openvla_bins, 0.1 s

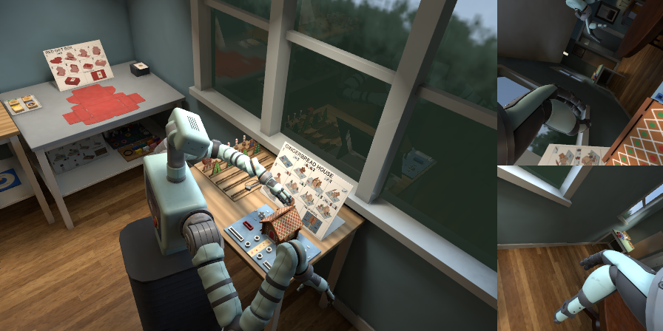R 208 412 1120, -5 77 64, 93 26 -24, 81, tips 13 -10 103, 18 89 104, 3 90 105. L 155 156 1507, 53 77 34, -51 -3 86, 19, tips 13 -29 104, 18 -60 105, 3 -60 106. Base. Camera 1297, 5 -77 -64

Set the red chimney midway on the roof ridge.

128 128 128 128 128 128 255 128 128 128 128 128 128 128 128 128 128 116 137 130 123 126 159 128 132 128 128 124 128 128 124 128 128 128 128
